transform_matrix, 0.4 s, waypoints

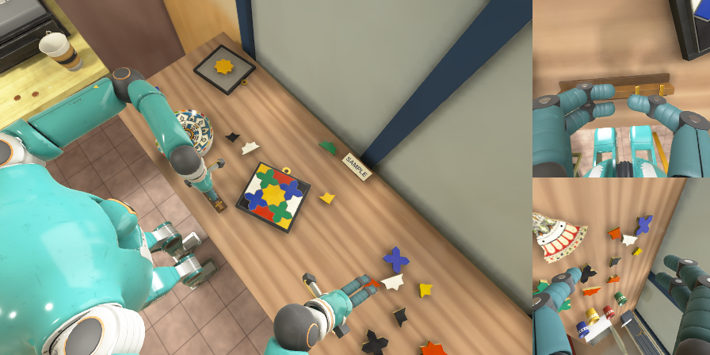R 477 -517 996, 54 -36 -76, 83 10 55, 96, tips 0 -59 145, 12 58 146, -12 51 146. L 382 -23 868, 0 -1 -100, -14 -99 1, 13, tips 0 15 130, 12 -15 131, -12 -14 131. Base. Camera 389 -332 1636, 19 26 -94, 76 -65 -3
right matrix: 0.123 0.831 0.543 0.477 0.929 0.097 -0.358 -0.517 -0.350 0.548 -0.760 0.996; gripper: 0.096; thumb: 0.000 -0.059 0.145; index: 0.012 0.058 0.146; middle: -0.012 0.051 0.146
left matrix: 0.991 -0.137 0.001 0.382 -0.137 -0.991 -0.006 -0.023 0.001 0.006 -1.000 0.868; gripper: 0.013; thumb: 0.000 0.015 0.130; index: 0.012 -0.015 0.131; middle: -0.012 -0.014 0.131
base: 0.000 0.000 0.000

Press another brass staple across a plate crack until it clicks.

right matrix: 0.125 0.829 0.545 0.477 0.931 0.092 -0.354 -0.517 -0.344 0.551 -0.760 0.996; gripper: 0.097; thumb: 0.000 -0.059 0.144
left matrix: 1.000 -0.019 -0.002 0.371 -0.019 -1.000 -0.010 -0.045 -0.002 0.010 -1.000 0.846; thumb: 0.000 0.016 0.130
